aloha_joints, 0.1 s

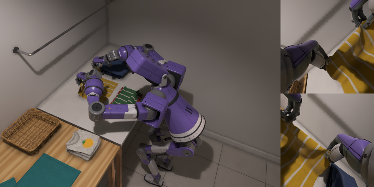R joints 130 38 -83 99 50 -67 55, 669 -93 940, 29 -1 -96, 94 20 28, 0, tips 15 47 120, 18 61 125, 4 57 124, -13 54 122. L joints 131 40 -85 101 51 -66 56, 663 98 939, 29 1 -96, -94 20 -28, 0, tips 16 -47 120, 16 -60 125, 4 -57 125, -13 -53 122. Torso joints 267. Base. Camera -191 1063 2032, 27 -67 -69, -90 -42 5
[2.291, 0.695, -1.489, 1.763, 0.883, -1.158, 0.973, 0.00, 0.016, -0.047, 0.120, 0.016, -0.060, 0.125, 0.004, -0.057, 0.125, -0.013, -0.053, 0.122, 2.265, 0.670, -1.455, 1.733, 0.873, -1.169, 0.955, 0.00, 0.015, 0.047, 0.120, 0.018, 0.061, 0.125, 0.004, 0.057, 0.124, -0.013, 0.054, 0.122, 0.267, 0.000, 0.000, 0.000]

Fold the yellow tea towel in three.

[2.306, 0.724, -1.493, 1.837, 0.859, -1.176, 1.019, 0.00, 0.019, -0.069, 0.108, 0.020, -0.038, 0.116, 0.005, -0.047, 0.120, -0.013, -0.054, 0.122, 2.283, 0.697, -1.466, 1.800, 0.856, -1.184, 0.999, 0.00, 0.019, 0.068, 0.109, 0.020, 0.039, 0.116, 0.005, 0.049, 0.120, -0.013, 0.054, 0.122, 0.266, 0.000, 0.000, 0.000]
